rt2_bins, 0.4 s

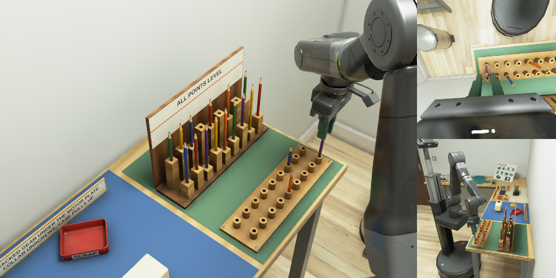R 462 -276 109, 0 1 -100, -23 97 1, 20. Base. Camera -34 456 890, 57 -44 -69, -61 -79 -1

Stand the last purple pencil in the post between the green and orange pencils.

0 128 128 104 128 128 128 209 128 128 128
